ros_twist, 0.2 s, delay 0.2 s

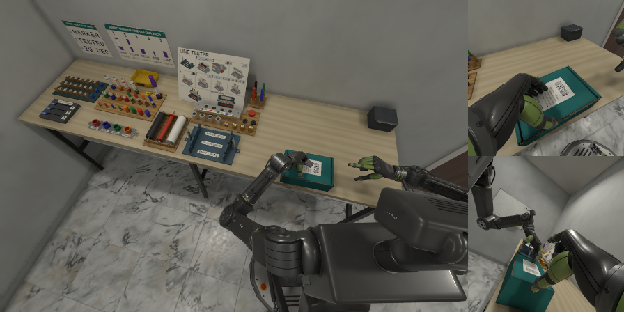R 362 -164 969, 16 81 -57, 21 54 82, 72, tips 15 -12 123, 15 105 124, 7 44 74, -10 41 66, -21 39 59. L 413 23 908, -21 -47 -85, -92 38 2, 68, tips 15 -5 125, 21 -88 126, 4 -89 126, -14 -89 122, -28 -90 109. Base. Camera -6 339 1783, 49 1 -87, -2 -100 -2

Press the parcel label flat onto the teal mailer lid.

right_twist: {linear: {x: 0.000, y: 0.000, z: 0.000}, angular: {x: 0.00, y: 0.00, z: 0.00}}
right_gripper: {position: 0.072}
right_thumb: {thumb_x: 0.000, thumb_y: 0.000, thumb_z: 0.000}
right_index: {index_x: 0.000, index_y: 0.000, index_z: 0.000}
right_middle: {middle_x: 0.000, middle_y: 0.000, middle_z: 0.000}
right_ring: {ring_x: 0.000, ring_y: 0.000, ring_z: 0.000}
right_little: {little_x: 0.000, little_y: 0.000, little_z: 0.000}
left_twist: {linear: {x: -0.033, y: 0.007, z: -0.038}, angular: {x: 0.00, y: 0.00, z: 0.00}}
left_gripper: {position: 0.068}
left_thumb: {thumb_x: 0.000, thumb_y: 0.000, thumb_z: 0.000}
left_index: {index_x: 0.000, index_y: 0.000, index_z: 0.000}
left_middle: {middle_x: 0.000, middle_y: 0.000, middle_z: 0.000}
left_ring: {ring_x: 0.000, ring_y: 0.000, ring_z: 0.000}
left_little: {little_x: 0.000, little_y: 0.000, little_z: 0.000}
cmd_vel: {linear: {x: 0.000, y: 0.000}, angular: {z: 0.00}}
